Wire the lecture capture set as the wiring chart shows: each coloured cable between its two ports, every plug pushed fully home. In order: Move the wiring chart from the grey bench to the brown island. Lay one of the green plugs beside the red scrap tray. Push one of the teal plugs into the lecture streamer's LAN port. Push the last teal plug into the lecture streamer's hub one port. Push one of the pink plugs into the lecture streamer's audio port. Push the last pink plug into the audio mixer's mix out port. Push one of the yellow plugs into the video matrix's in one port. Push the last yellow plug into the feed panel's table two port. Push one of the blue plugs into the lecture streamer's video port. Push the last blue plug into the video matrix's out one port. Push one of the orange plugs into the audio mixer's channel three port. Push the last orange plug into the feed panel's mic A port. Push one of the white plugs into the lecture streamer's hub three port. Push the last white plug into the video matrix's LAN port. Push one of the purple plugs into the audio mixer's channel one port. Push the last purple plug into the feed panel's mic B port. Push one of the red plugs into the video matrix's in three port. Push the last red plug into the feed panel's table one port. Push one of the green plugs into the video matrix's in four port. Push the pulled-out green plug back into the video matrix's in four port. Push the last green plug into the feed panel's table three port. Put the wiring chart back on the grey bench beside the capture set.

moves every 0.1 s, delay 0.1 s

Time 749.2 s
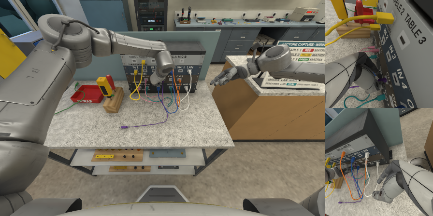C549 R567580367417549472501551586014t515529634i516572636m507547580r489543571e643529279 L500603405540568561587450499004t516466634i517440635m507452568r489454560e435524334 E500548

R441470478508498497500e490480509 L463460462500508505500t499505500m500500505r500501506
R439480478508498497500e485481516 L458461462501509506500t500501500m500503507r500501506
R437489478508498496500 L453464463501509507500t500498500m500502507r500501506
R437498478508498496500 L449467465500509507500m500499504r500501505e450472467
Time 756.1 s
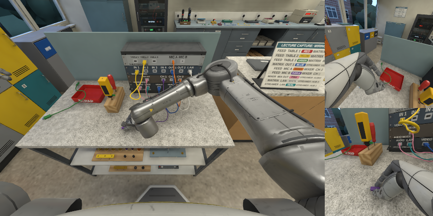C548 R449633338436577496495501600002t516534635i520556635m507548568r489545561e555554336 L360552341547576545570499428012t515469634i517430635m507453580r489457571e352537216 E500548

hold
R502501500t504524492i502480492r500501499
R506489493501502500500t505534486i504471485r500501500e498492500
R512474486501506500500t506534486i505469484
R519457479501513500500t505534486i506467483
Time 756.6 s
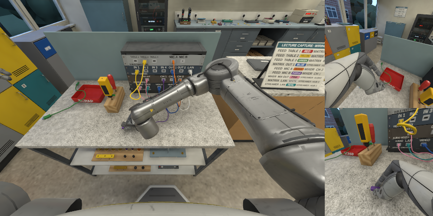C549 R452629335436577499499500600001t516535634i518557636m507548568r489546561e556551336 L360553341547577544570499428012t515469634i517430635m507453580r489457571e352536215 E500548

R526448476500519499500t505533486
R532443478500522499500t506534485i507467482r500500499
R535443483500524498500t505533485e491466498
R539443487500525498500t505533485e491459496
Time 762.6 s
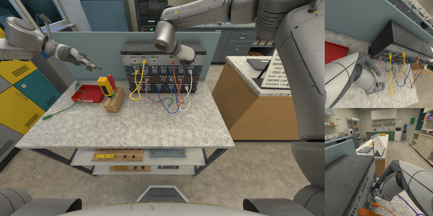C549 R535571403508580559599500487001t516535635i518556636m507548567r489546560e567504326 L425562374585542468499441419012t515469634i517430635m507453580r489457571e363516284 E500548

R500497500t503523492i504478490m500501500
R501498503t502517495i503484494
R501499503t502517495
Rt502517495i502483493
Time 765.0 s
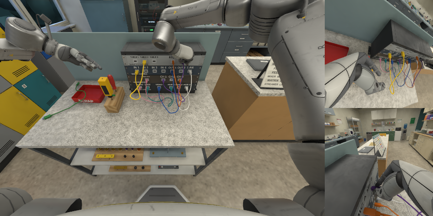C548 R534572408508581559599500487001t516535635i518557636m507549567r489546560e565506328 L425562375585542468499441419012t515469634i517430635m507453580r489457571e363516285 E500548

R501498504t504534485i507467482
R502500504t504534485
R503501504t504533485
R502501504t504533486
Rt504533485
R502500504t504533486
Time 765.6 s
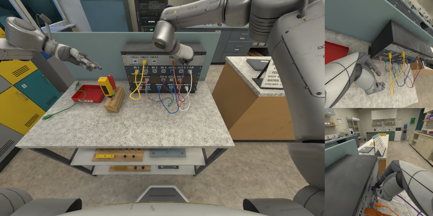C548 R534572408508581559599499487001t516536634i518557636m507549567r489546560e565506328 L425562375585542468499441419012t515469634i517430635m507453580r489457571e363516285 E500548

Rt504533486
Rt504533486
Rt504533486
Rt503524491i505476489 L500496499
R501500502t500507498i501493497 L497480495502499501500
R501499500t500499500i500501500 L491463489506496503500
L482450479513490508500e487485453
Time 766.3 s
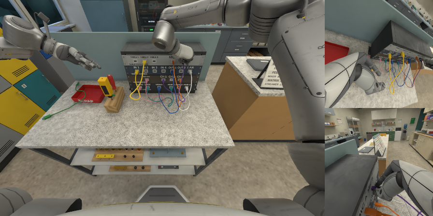C548 R534571407508581559599499487002t516536634i518558636m507549567r489546560e565506328 L424559374585543469499442419012t515469634i517430635m507453580r489457571e362515283 E500548

R502496497t500499500 L474445470520484513500e483489435
R503483485t500499500i500500499 L471444463522481517500
R507469473501497501500t500497499i500502499 L471447461521481519500
R518461465501490501500t499495499i499509499m500500502r500498504 L472451463518481521500
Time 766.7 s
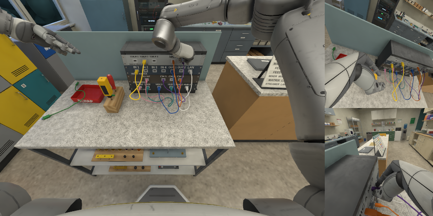C549 R535569405508580559599500487005t516533634i518558636m507549567r489546560e566503325 L414539364580560499525465410012t515469634i517430635m507453580r489457571e355512257 E500548

R530460462500483500500t499494500i498512500m500497505r500497507e554462467 L474455467515481520500
R540461461500480500500t500497500i499509500m500498509r500497507 L477461473510485516500
R545463461500479500500t500500501m500499504r500499506 L481469479505491510500
R548466463501479500500t500503500m500498504r500500505 L489483488501496505500
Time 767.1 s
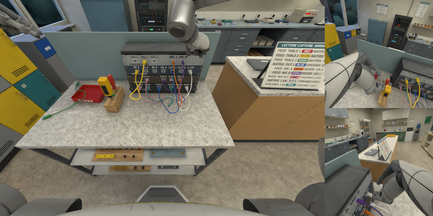C548 R546551389493579561599500511014t515528634i516570635m507547574r489543567e596487307 L399520352556575535555498416012t515469634i517430635m507453580r489457571e351519240 E500548

R550468464501480500500m500499504
R553471464500480501500
R554472465500479501500t500501500
R555472465501479501500m499501502
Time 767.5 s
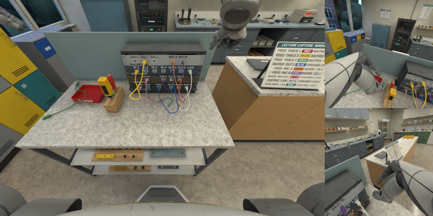C548 R566538374475578557592500540011t515530634i517571635m507546578r489543571e627490280 L397517350554576536556499417012t515469634i517430635m507453580r489457571e351519240 E500548

R556473465501479501500
R555473466501479501500
R555474468501480501500m500501501
R552476471501481501500
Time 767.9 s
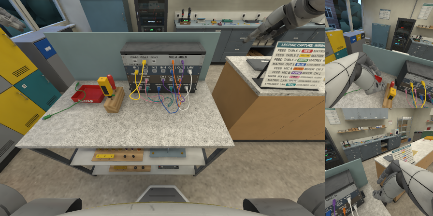C548 R587527359459577548576500565011t515531634i517571635m506546579r489543571e646507251 L397517350554576536556499417012t515469634i517430635m507453580r489457571e351519241 E500548

R547478473500483501500
R540481476500487501500
R532485480500492500500
R518491488
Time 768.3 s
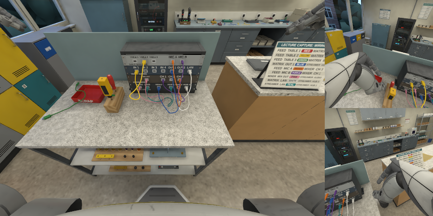C548 R605519348448576539560500580012t515531634i517571635m507547580r489543571e650518236 L397517351554576536556499417012t515469634i517430635m507453580r489457571e351518241 E500548

R505496496500499500500
hold
hold
hold
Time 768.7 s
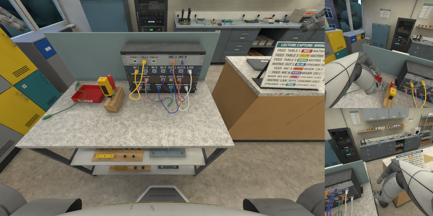C548 R608517347448576538559500581012t515531634i517571635m507547580r489543571e651519235 L397517351554576536556499417012t515469634i517430635m507453580r489457571e351518241 E500548

hold
R500499497 L500499497
hold
hold
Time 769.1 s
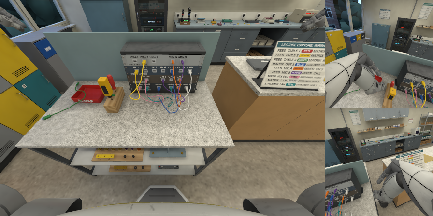C548 R608517346448576538559500581012t515531634i517571635m507547580r489543571e650519235 L397517350554576536556499417012t515469634i517430635m507453580r489457571e351519241 E500548

hold
hold
B500503500
B500509500
B499516500
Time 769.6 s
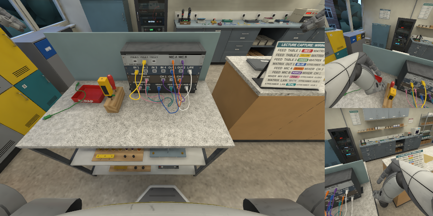C548 R608518346448576538559500581012t515531634i517571635m507547580r489543571e650519235 L397517350553576536556499417012t515469634i517430635m507453580r489457571e350519240 E500548

B499522500
B499528500
B499534500
B498540500
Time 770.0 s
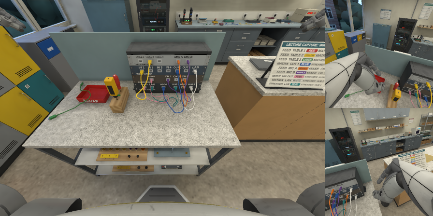C548 R608517346448576538559500581012t515531634i517571635m507547580r489543571e652519235 L397517350554576536556499417012t515469634i517430635m507453580r489457571e352519240 E500548

B498545500
B498550500
B498555499
B497560499
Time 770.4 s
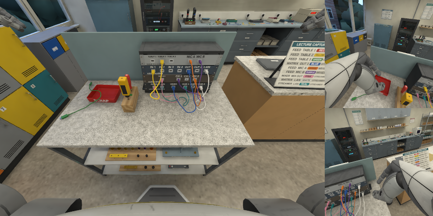C548 R608517346448576538559500581012t515531634i517571635m507547580r489543571e653519235 L397517350553576536556499417012t515469634i517430635m507453580r489457571e353519240 E500548

B497564500
B497567500
B497570500
B497572500
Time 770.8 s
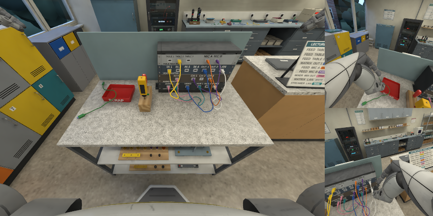C548 R608517346448576538559500581012t515531634i517571635m507547580r489543571e654519235 L397517350554576536556499417012t515469634i517430635m507453580r489457571e354519240 E500548

B497573500
B497575500
B497577500
B497578500
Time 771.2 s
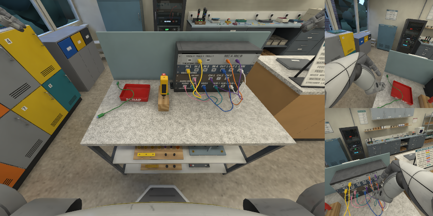C548 R608517346448576538559500581012t515531634i517571635m507547580r489543571e654519235 L397517350554576536556499417012t515469634i517430635m507453580r489457571e354519241 E500548

B497577499
B497576499
B497575500
B497573500
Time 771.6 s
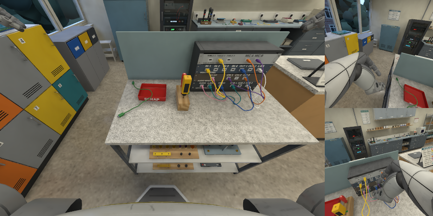C548 R608517346448577538559500581012t515531634i517571635m507547580r489543571e655519235 L397517350554576536556499417012t515469634i517430635m507453580r489457571e355519241 E500548

B497571500
B497568500
B497565500
B498561500
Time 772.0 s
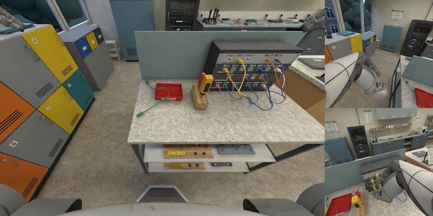C548 R608517346448577538559500581012t515531634i517571635m507547580r489543571e654519235 L397517350554576536556499417012t515469634i517430635m507453580r489457571e354519241 E500548

B498557500
B498552500
R502500499 B498547500
B498542500
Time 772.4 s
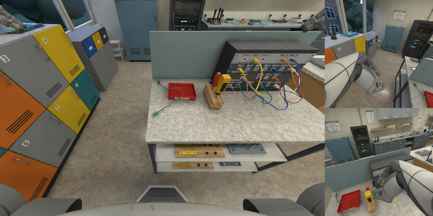C548 R608517346448577538559500581012t515531634i517571635m507547580r489543571e651519235 L397517350554576536556499417012t515469634i517430635m507453580r489457571e351519240 E500548

B498536499
B499531499
B499525500
B499519500
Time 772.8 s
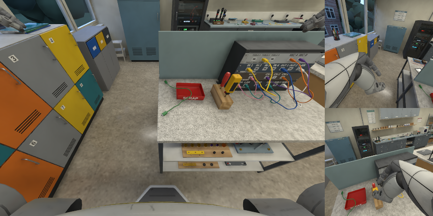C548 R608517346448577538559500581012t515531634i517571635m507547580r489543571e652519235 L397517350554576536556499417012t515469634i517430635m507453580r489457571e353519241 E500548

B500512500
hold
B500503498
L503498499 B499505492
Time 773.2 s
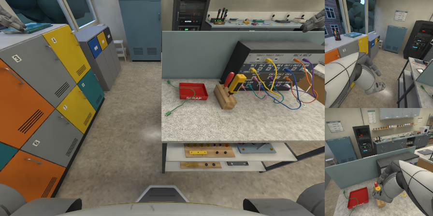C548 R608517346448577538559500581012t515531634i517571635m507547580r489543571e651519235 L397517350554576536556499417012t515469634i517430635m507453580r489457571e351519240 E500548

B500511484
B500516477
B500521471
B500526464
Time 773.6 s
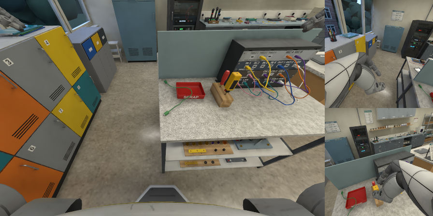C548 R608517346448576538559500581012t515531634i517571635m507547580r489543571e651519237 L397517350553576536556499417012t515469634i517430635m507453580r489457571e351519239 E500548

B501530457
B502534450
B502539445
B502543439
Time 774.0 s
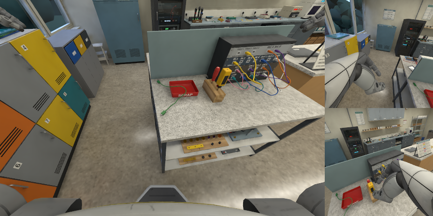C548 R608517346448576538559500581012t515531634i517571635m507547580r489543571e650519235 L397517350553576536556499417012t515469634i517430635m507453580r489457571e350519241 E500548

B502547434
B502550429
B502552426
B503555422
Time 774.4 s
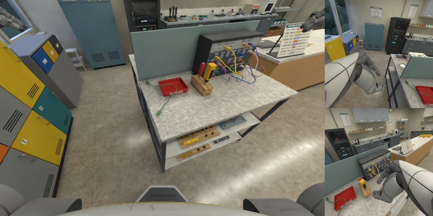C548 R608517346448576538559500581012t515531634i517571635m507547580r489543571e653519239 L397517350554576536556499417012t515469634i517430635m507453580r489457571e353519237 E500548

B504557418
B504559415
B504560414
B504562413
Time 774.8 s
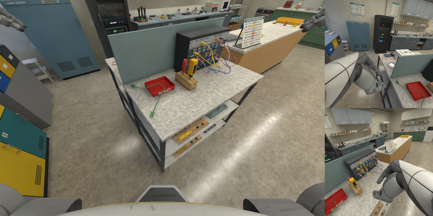C548 R608517347448576538559500581012t515531634i517571635m507547580r489543571e653519240 L397517351554576536556499417012t515469634i517430635m507453580r489457571e353518236 E500548

B504562412
B504562411
B504562412
B504561413
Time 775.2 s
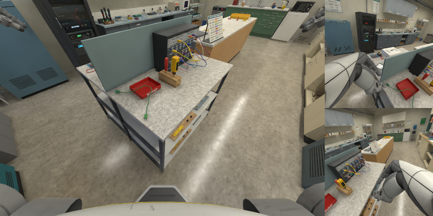C548 R608517347448576538559500581012t515531634i517571635m507547580r489543571e653519240 L397517351554576536556499417012t515469634i517430635m507453580r489457571e353519236 E500548

B504560414
B504558417
B504557420
B503554423
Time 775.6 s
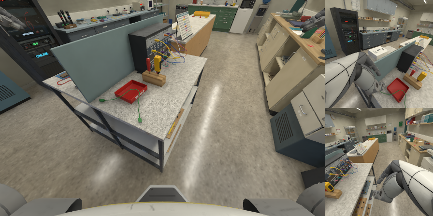C548 R608517347448576538559500581012t515531634i517571635m507547580r489543571e653519240 L397517351554576536556499417012t515469634i517430635m507453580r489457571e353518237 E500548

B503551427
B502548432
B502545437
B502541442
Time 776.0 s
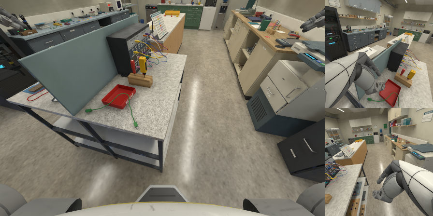C548 R608517346448576538559500581012t515531634i517571635m507547580r489543571e651519235 L397517350554576536556499417012t515469634i517430635m507453580r489457571e351518241 E500548

B502537447
B501532453
B500528459
B500523467
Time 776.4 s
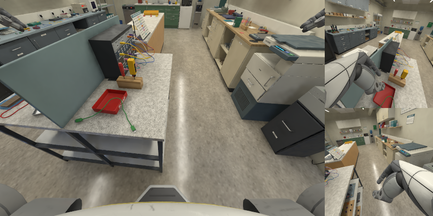C548 R608517346448577538559500581012t515531634i517571635m507547580r489543571e652519237 L397517350554576536556499417012t515469634i517430635m507453580r489457571e352518238 E500548

B500519474
B500514481
B500509487
hold
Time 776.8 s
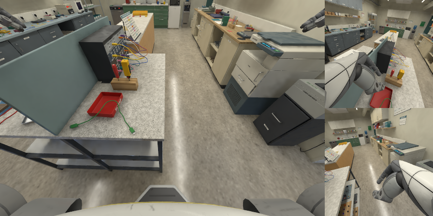C548 R608517346448577538559500581012t515531634i517571635m507547580r489543571e651519236 L397517350554576536556499417012t515469634i517430635m507453580r489457571e352519240 E500548

B500504499
B499509501
B497516500
B496523500
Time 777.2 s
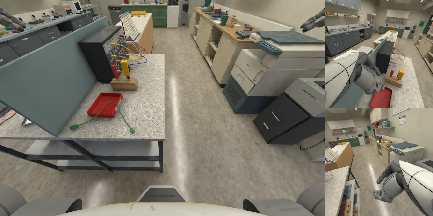C548 R608518346448576538559500581012t515531634i517571635m507547580r489543571e650519235 L397517350553577536556500417012t515469634i517430635m507453580r489457571e350519240 E500548

B495530500
B495536501
B494542501
B493548500
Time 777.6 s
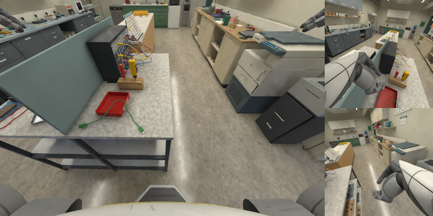C548 R607517346448576538559500581012t515531634i517571635m507547580r489543571e652519235 L397517350554576536556499417012t515469634i517430635m507453580r489457571e353519241 E500548

B492553500
B491558500
B490563500
B490566500
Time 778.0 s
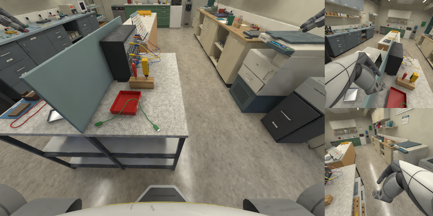C548 R608517346448576538559500581012t515531634i517571635m507547580r489543571e650519235 L397517350553576536556499417012t515469634i517430635m507453580r489457571e350519240 E500548

B489569501
B489572501
B489574500
B489574500
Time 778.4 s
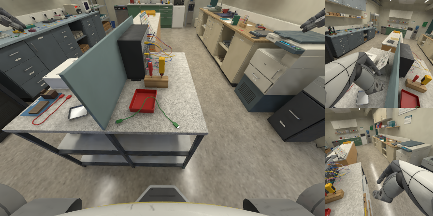C548 R608517346448576538559500581012t515531634i517571635m507547580r489543571e650519235 L397517350554576536556499417012t515469634i517430635m507453580r489457571e350519240 E500548

B488575500
B488575501
B488575501
B489573500
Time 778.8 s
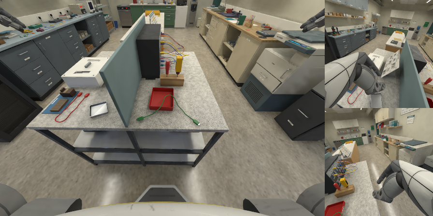C548 R608517346448576538559500581012t515531634i517571635m507547580r489543571e651519235 L397517350554576536556499417012t515469634i517430635m507453580r489457571e351519240 E500548

B489571500
B490568500
B490565501
B491561500
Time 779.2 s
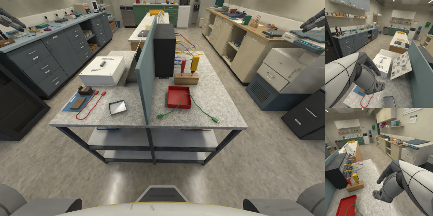C548 R608517346448577538559500581012t515531634i517571635m507547580r489543571e654519235 L397517350554576536556499417012t515469634i517430635m507453580r489457571e355519241 E500548

B491557500
B492552500
B493546501
B494540500
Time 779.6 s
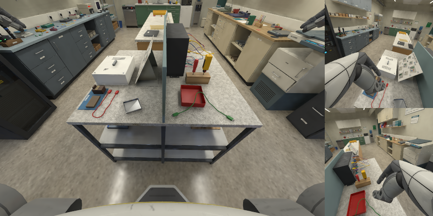C548 R608517346448577538559500581012t515531634i517571635m507547580r489543571e654519235 L397517350554576536556499417012t515469634i517430635m507453580r489457571e354519241 E500548

B494535500
B495529500
B497522500
B498514500
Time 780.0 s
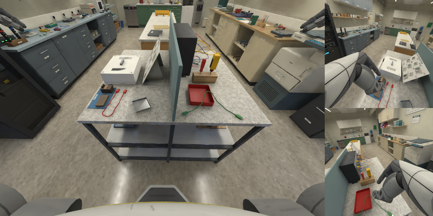C548 R608517346448577538559500581012t515531634i517571635m507547580r489543571e652519235 L397517350554576536556499417012t515469634i517430635m507453580r489457571e353519241 E500548

B499507500
hold
hold
hold
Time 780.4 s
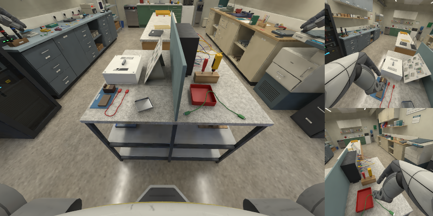C548 R608517346448577538559500581012t515531634i517571635m507547580r489543571e651519235 L397517350554576536556499417012t515469634i517430635m507453580r489457571e351518241 E500548

hold
hold
hold
hold
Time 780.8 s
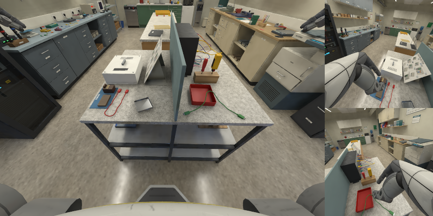C548 R608517346448576538559500581012t515531634i517571635m507547580r489543571e651519235 L397517350554576536556499417012t515469634i517430635m507453580r489457571e351519240 E500548

hold
L507509506500499500500t500502500i500498500
L513522513501497499500t499505500i500494500
L518540519501493499500t499505500
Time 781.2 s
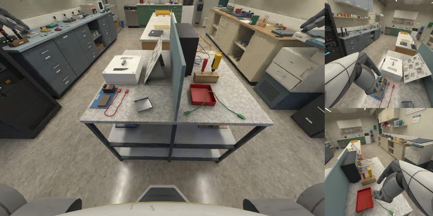C548 R608517346448576538559500581012t515531634i517571635m507547580r489543571e651519235 L399521353553576537558499418015t515471634i517428635m507453580r489457571e351518242 E500548

L520554520502488498500
L521562520503486497500
L521564519503486497500
L520564518503485498500
